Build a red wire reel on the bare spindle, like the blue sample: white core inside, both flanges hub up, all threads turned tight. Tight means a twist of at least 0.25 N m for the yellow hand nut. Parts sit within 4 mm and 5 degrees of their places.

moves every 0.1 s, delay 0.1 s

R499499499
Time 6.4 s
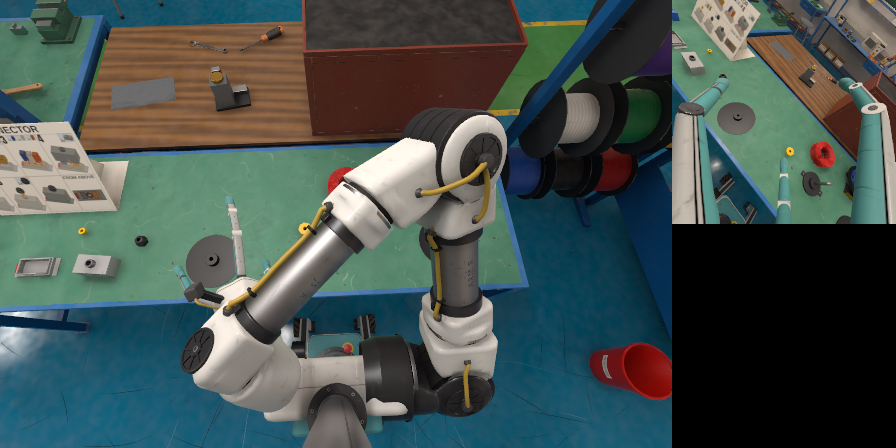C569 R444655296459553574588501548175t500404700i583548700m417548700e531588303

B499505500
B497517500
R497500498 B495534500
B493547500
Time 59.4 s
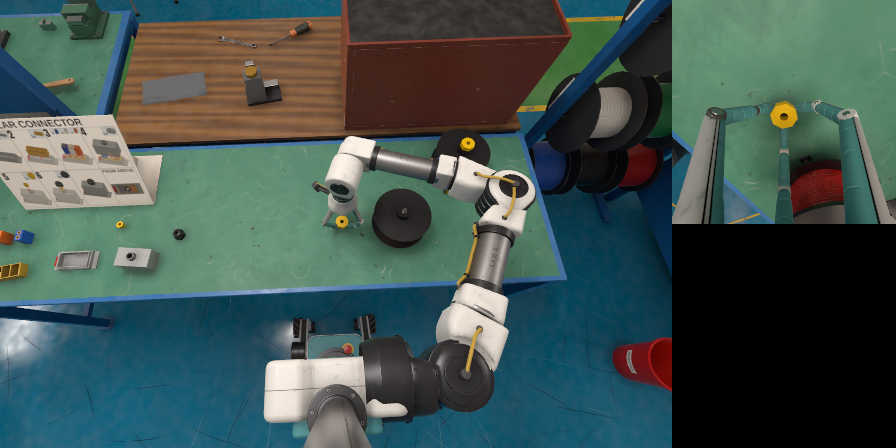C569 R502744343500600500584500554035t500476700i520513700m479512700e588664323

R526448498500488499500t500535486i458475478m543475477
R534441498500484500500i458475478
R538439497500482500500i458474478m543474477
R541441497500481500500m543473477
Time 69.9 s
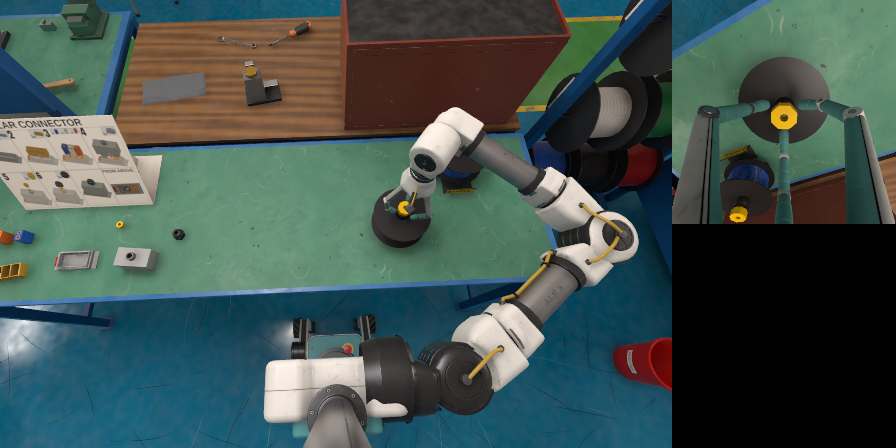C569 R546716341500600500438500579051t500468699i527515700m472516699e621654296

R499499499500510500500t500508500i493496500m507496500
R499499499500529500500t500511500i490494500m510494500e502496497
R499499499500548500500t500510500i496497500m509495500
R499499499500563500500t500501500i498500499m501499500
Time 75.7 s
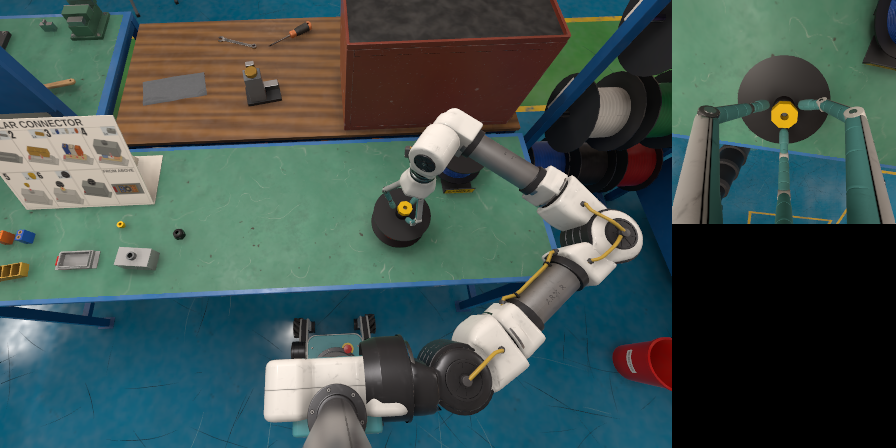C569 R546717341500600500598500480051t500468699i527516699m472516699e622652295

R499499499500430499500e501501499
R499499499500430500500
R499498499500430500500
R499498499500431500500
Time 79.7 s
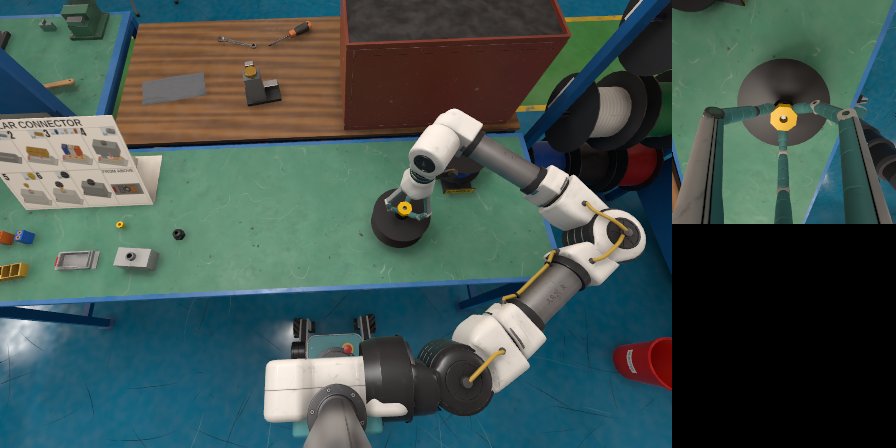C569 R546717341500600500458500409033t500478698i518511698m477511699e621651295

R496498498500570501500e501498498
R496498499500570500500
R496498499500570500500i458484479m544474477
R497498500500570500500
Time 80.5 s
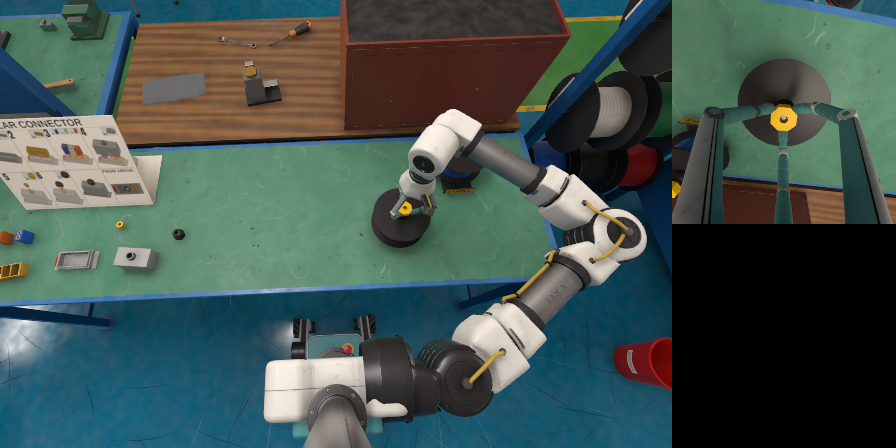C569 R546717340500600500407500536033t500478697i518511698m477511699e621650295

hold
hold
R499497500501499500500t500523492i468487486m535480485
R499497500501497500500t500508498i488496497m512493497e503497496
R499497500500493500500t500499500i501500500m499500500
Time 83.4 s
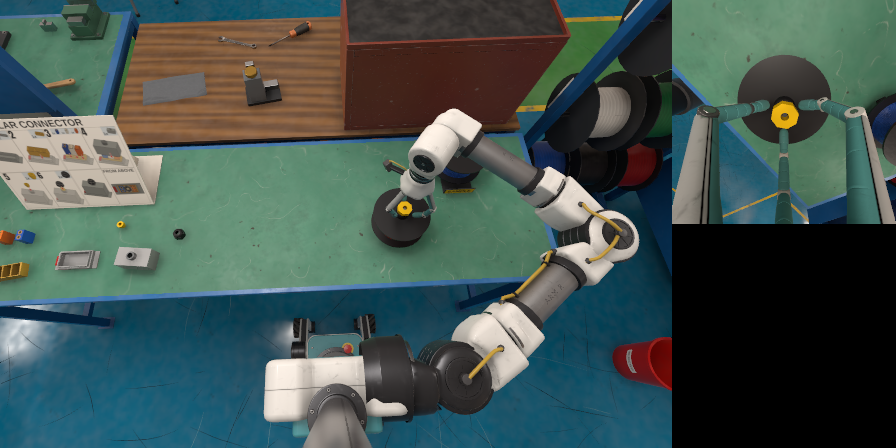C569 R546717341500600500582500557051t500468699i527517699m473516699e621654296

R499498499500430500500
R499499499500430500500e503502497
R499499499500430500500
R499499499500430500500
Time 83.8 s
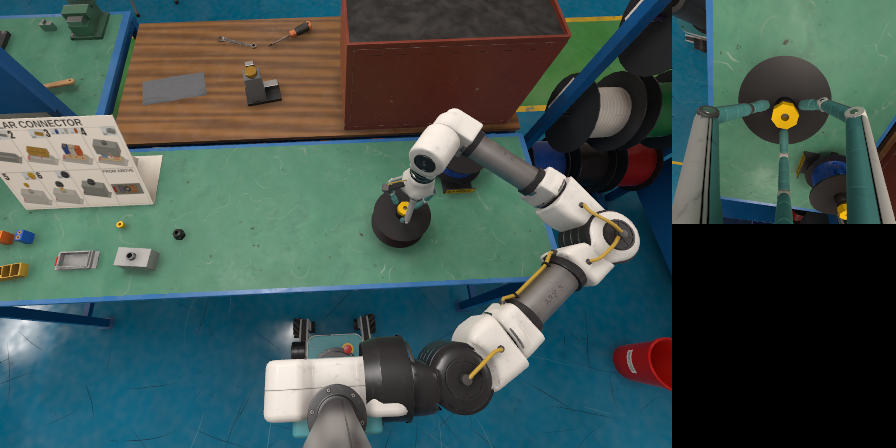C569 R546717341500600500515500599051t500468699i527517699m473516699e621654295

R498499499500434500500
R498499499500453500500
R499499499500475499500
hold
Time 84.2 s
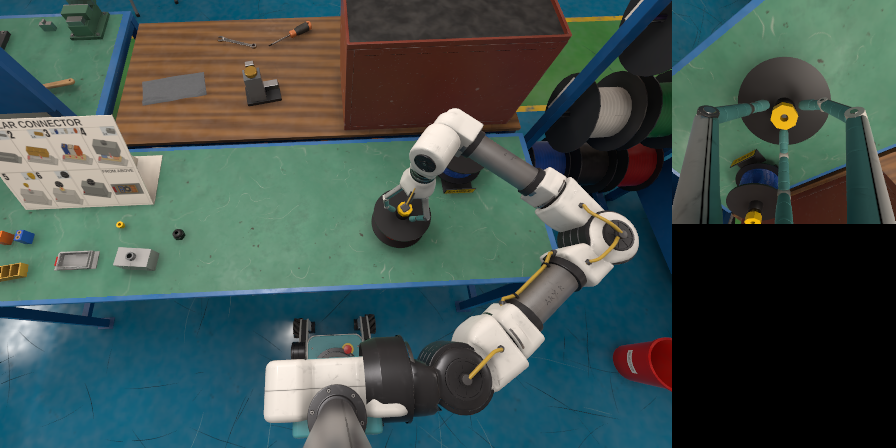C569 R546716341500600500444500583051t500468699i527517699m473516699e621654295

hold
hold
R499499499500503500500t500502500i499499500m502499500
R499499499500510500500t500507500i494496500m507496500
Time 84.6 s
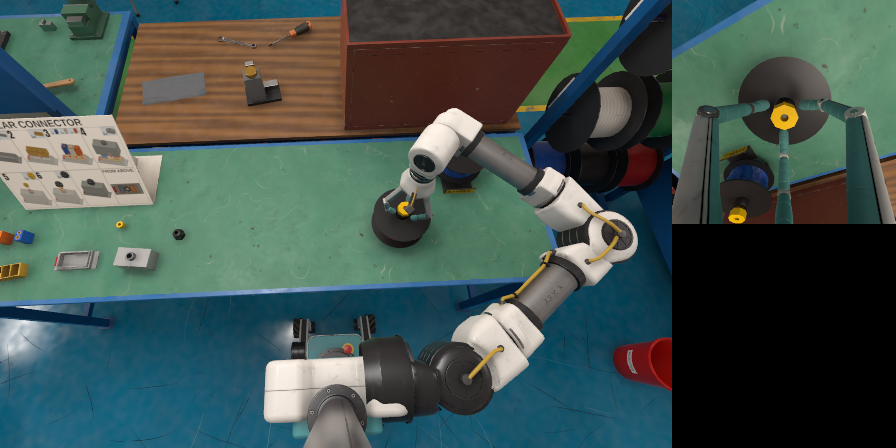C569 R546716341500600500438500578051t500468699i527517699m473516699e621654296

R499499499501529500500t500511500i491494500m510494500e503497496
R499499498501549500500t500511500i491494500m509495500
R499498498500563500500t500501499i497498499m505498498
R498499498500568501500t500511496i483492494m517490493
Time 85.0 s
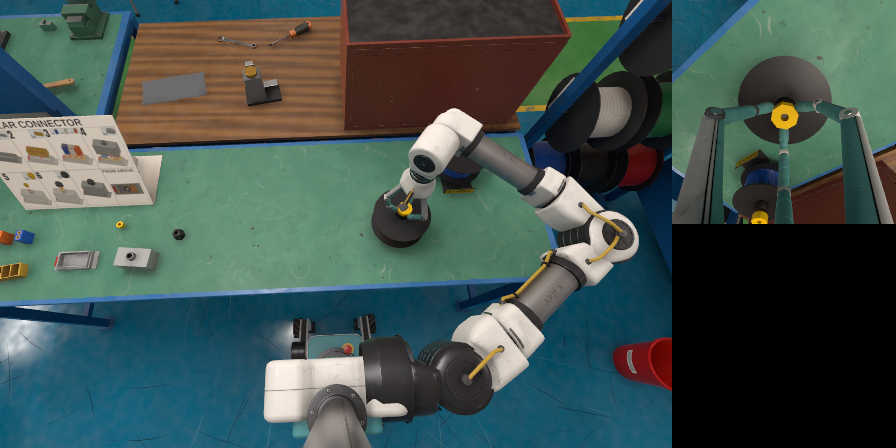C569 R546717341500600500461500592037t500476700i522512700m479513700e621654295

R498499499500570501500t500520492i471484488m528482487e502499497
R498499499501570500500t500522492i469484487m529481487
R498498499500570500500
R499498499500570500500m529483488
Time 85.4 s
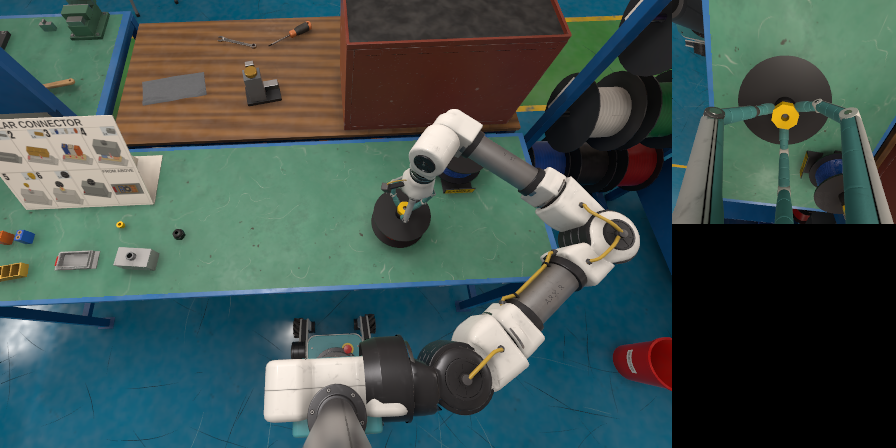C569 R546717341500600500539500592034t500478698i521512699m480511699e621653295

R499498499500570500500t500520493e503499497
R499498499500571500500
R499498499500571500500
R500498499500571500500e502498497
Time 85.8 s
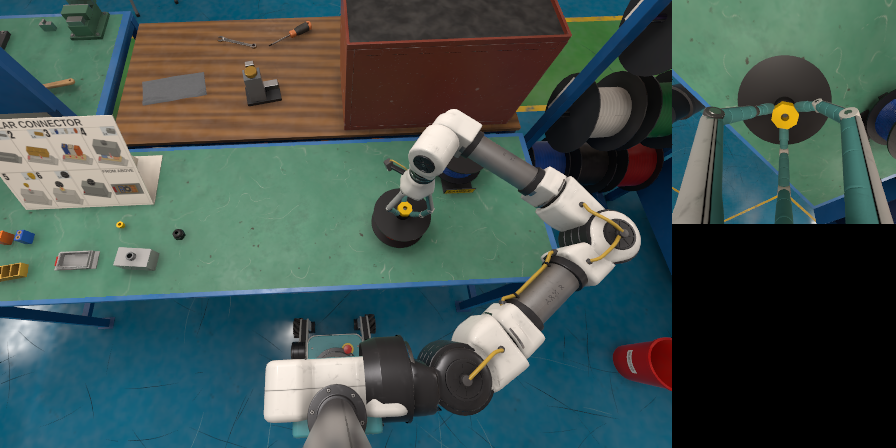C569 R546717341500600500594500535034t500478698i522511699m481511699e621653295

R500498499500570500500i469485487
R500498499500570500500t500523492i467484486m530483487
R500498498500570500500t500527490i463482483m534481484
R500498498500571500500t500530489i459480480m539478481e502498497
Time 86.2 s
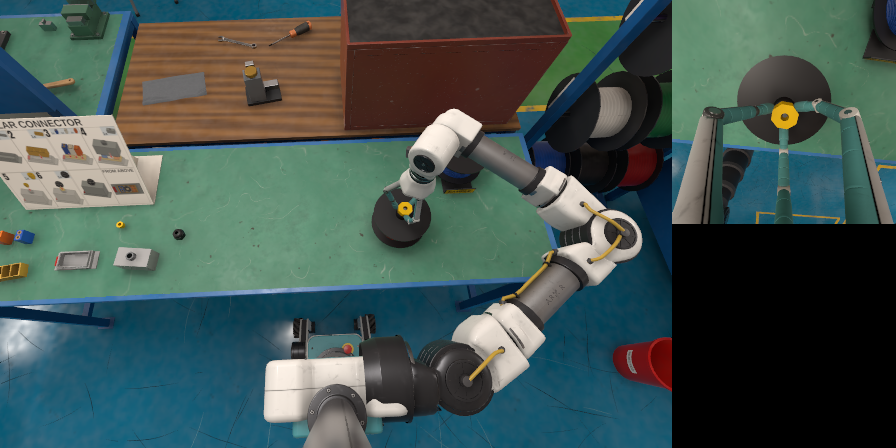C569 R546717341500600500589500455034t500477698i521511698m480511699e622652295

R500498498500571500500t500532488i457478479m541477479
R500498498500570500500m541478479
R500498497500570500500
R500498497500570500500e502498497
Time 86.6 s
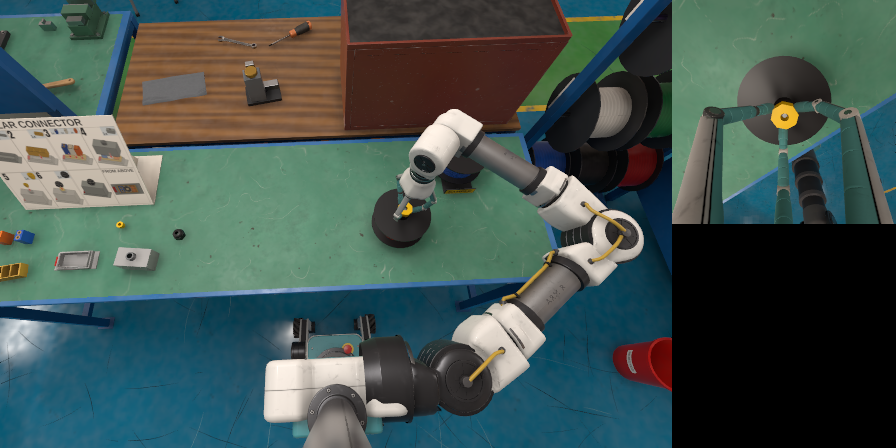C569 R546717341500600500528500404033t500477698i521511698m480510698e622652295

R500498497500571500500
R499498497500571500500
R499498497500570500500e501496498
R499498497500570500500
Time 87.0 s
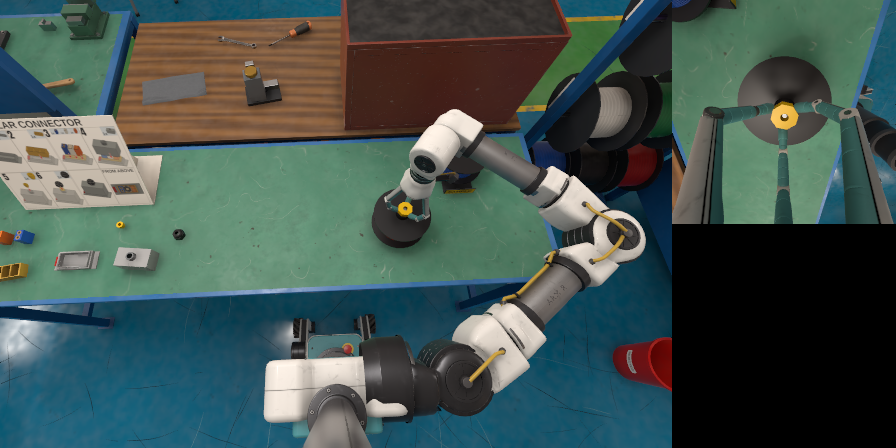C569 R546717341500600501449500414033t500477698i520512698m480510698e622651294

R499498497500570500500
R499498497500570500500t500531488m543479479
R498498497499570500500
R498498497499567500500e502498498
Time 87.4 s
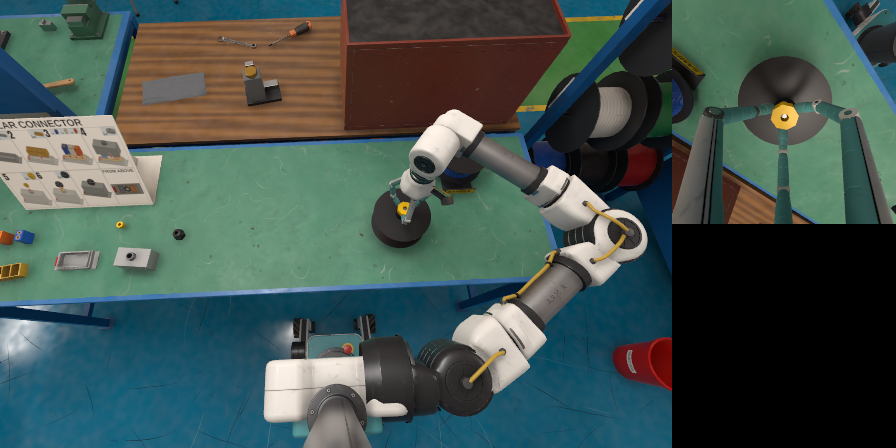C569 R546717341500600501402500479033t500478697i520512698m480510699e622650295

R498498497500548500500
hold
hold
hold
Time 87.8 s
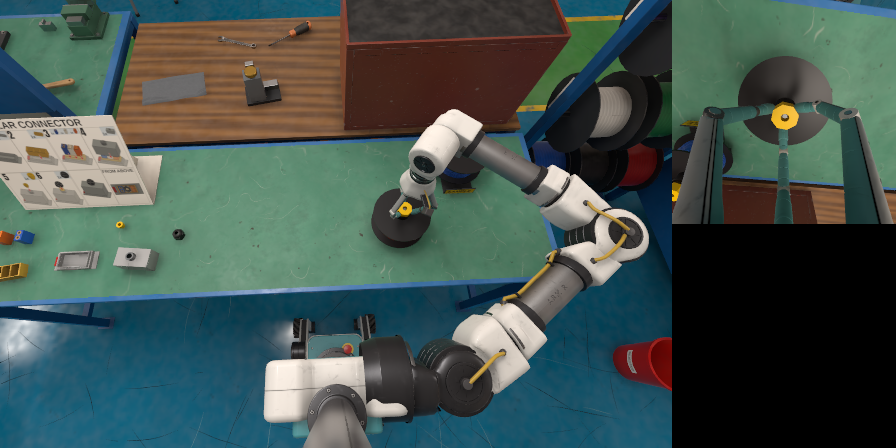C569 R546717341500600501408500539033t500478697i520512698m480510699e621649295

hold
Rt500523492i468482486m534484486
R498498498500497500500t500508498i489493497m512494497
R498498498500491500500t500499500i501500500m499500500
R498498498500482500500t500499500i501501500m499501500
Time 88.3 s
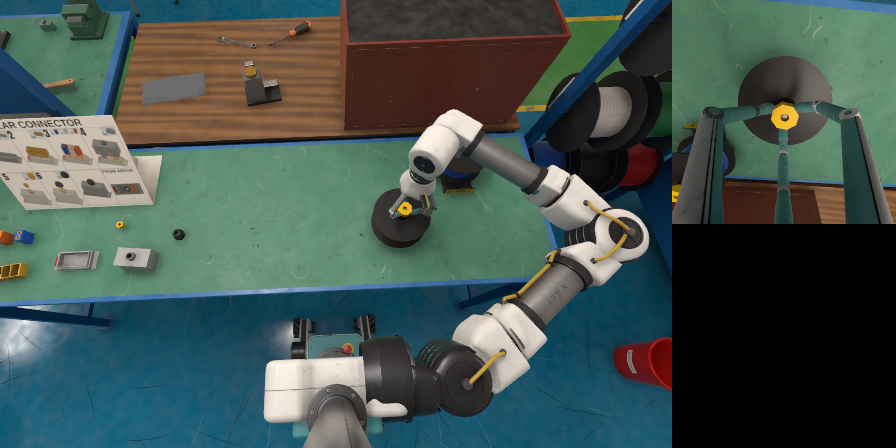C569 R546717341500600501408500539035t500477698i521512699m479510699e621649295

R498498498499465500500t500499500i502501500m500501500
R498499498499447500500t500499500i502501500m500502500
R498499498500435499500t500497500i503501500m499503500
R499499499500430499500t500496500m499502499e502501498
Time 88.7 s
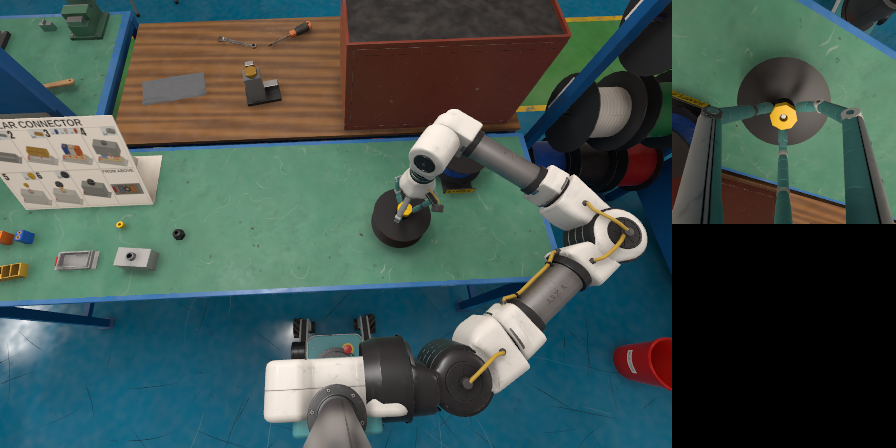C569 R546717341500600500400500497040t500474698i523514699m476512699e621650295

R499498499501429500500
R499499499500428500500t500500499
R499499499500428500500t500500501i502501500m498501500
R499499499500428499500t500498502m498502501
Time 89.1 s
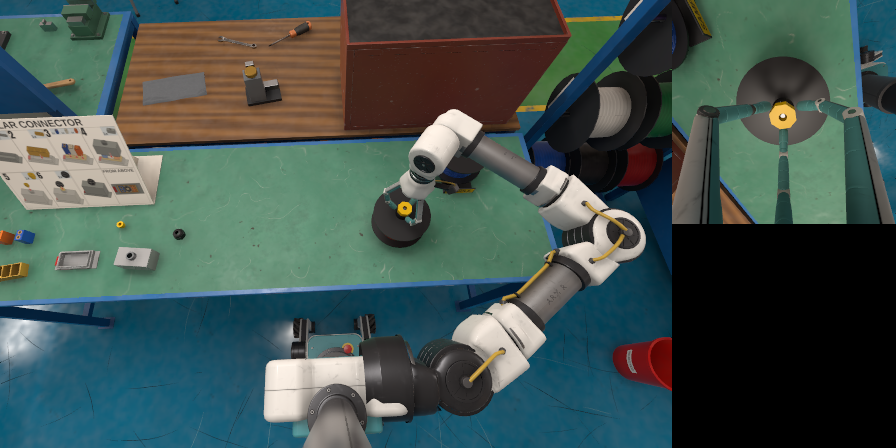C569 R546717341500600500435500424045t500472697i525515699m475514699e622651295

R499499499500428500500i502501501e503501497
R499498499500428500500t500498501
R499498499500429500500t500499500
R499498499501429500500
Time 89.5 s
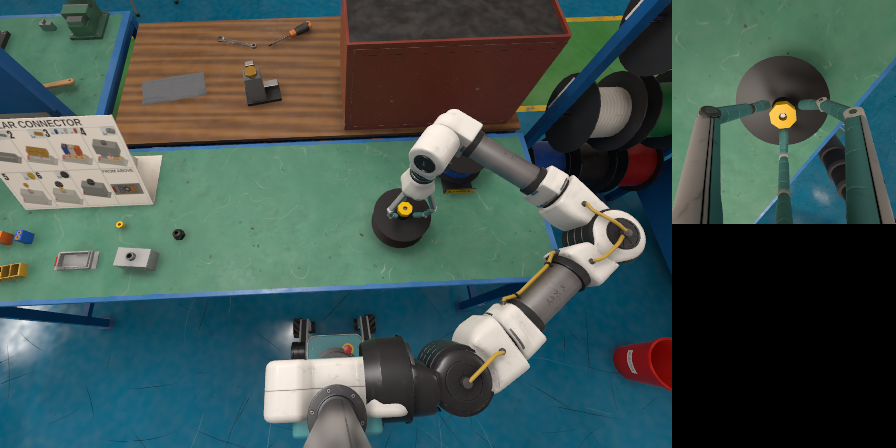C569 R546717340500600500513500401050t500469700i527516700m473516700e622651295

R499499499501429500500
R499499499500428500500e503503497
R499499499500428499500
R499499499500428499500
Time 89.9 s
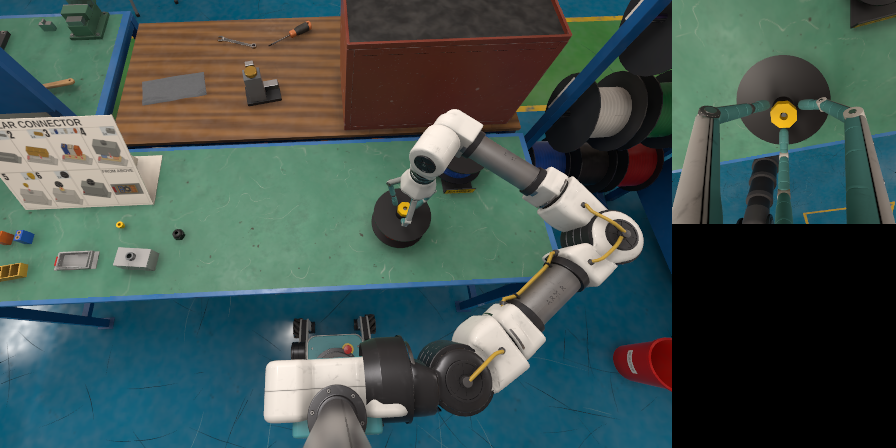C569 R546717341500600500582500443050t500469699i527516700m473516700e622652295

R499499499500428500500e501501498
R499499499500428500500
R499498499500429500500
R499499499500429500500
